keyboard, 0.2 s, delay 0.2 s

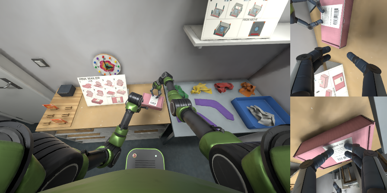R 99 806 543, -11 92 -37, 84 -11 -53, 26, tips 0 -21 144, 12 22 146, -12 22 147. L -41 746 411, 16 79 59, -20 62 -76, 40, tips 0 30 145, 12 -28 146, -12 -28 146. Base. Camera 1687, 0 83 55, 100 0 0

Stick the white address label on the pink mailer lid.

R> a3 r9 s10 z4 L> w1 x1
